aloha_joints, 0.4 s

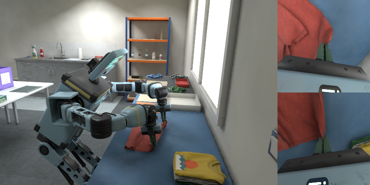R joints 126 41 -92 100 82 -84 -30, 575 -199 52, 20 0 -98, 98 0 20, 4. L joints 124 20 -84 79 82 -92 -31, 614 95 81, 14 1 -99, 99 1 14, 4. Torso joints 315. Base. Camera 662 -1271 662, -16 95 -27, 99 17 2
[2.157, 0.356, -1.465, 1.385, 1.435, -1.610, -0.538, 0.03, 2.194, 0.712, -1.608, 1.744, 1.432, -1.458, -0.526, 0.03, 0.315, 0.000, 0.000, 0.000]

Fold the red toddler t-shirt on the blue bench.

[2.175, 0.438, -1.448, 1.638, 1.391, -1.624, -0.373, 0.05, 2.207, 0.775, -1.605, 1.903, 1.341, -1.439, -0.422, 0.05, 0.315, 0.000, 0.000, 0.000]
